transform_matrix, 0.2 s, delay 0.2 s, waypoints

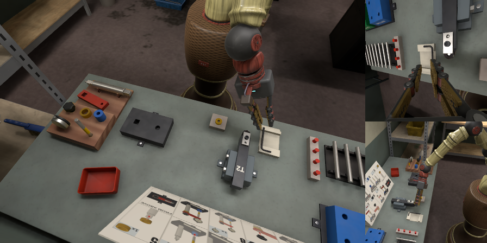R 554 359 111, 3 51 -86, 13 -86 -50, 22. Base. Camera 952 273 630, -45 -25 -86, -46 89 -1
matrix: 0.992 0.126 0.027 0.554 0.094 -0.856 0.509 0.359 0.087 -0.502 -0.860 0.111; gripper: 0.022
base: 0.000 0.000 0.000

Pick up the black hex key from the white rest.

matrix: 0.990 0.136 0.023 0.555 0.106 -0.856 0.506 0.362 0.088 -0.498 -0.862 0.094; gripper: 0.013
base: 0.000 0.001 0.000
